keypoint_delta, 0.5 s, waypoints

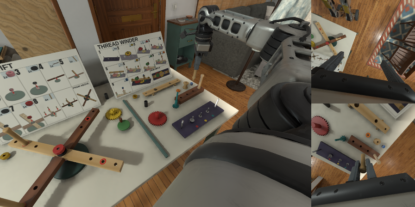R 200 307 589, 0 100 1, 13 -1 99, 17. L -499 -42 -156, 0 100 0, -71 0 -71, 110. Base. Head -45 44. Camera 505, 0 69 72, 100 0 0

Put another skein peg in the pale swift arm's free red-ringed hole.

R371490360501499514496500481 L500500500 B500500500 E501500
